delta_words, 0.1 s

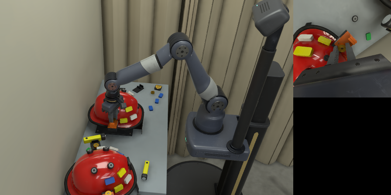R -118 972 1077, 0 100 0, -54 0 -84, 23. Base. Camera 1125, 3 61 79, 100 -5 0

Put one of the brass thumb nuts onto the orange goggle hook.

R down 1 tipnear 1 cw 27 close 22 B500500500
